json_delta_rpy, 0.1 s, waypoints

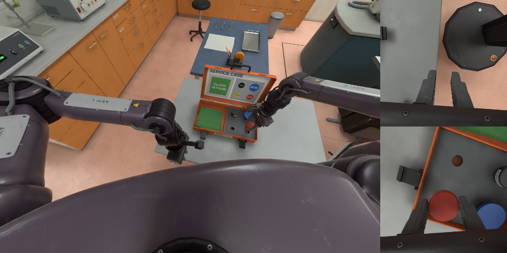R 387 -394 895, 0 13 -99, 100 0 0, 45. L 271 -13 947, -7 -16 -98, -91 43 -1, 22. Base. Head -10 62. Camera 118 -14 1500, 46 -8 -88, -17 -98 0

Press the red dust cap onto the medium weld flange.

{"right": {"position": {"x": 0.0, "y": -0.1, "z": 0.1}, "rotation": {"roll": -0.1, "pitch": 0.4, "yaw": -0.2}, "grip": 0.32}, "left": {"position": {"x": -0.4, "y": 0.4, "z": 0.1}}, "base": {"forward": 0.2, "left": -0.2, "turn_left": 0.0}, "head": {"pan": 0.4, "tilt": 0.1}}
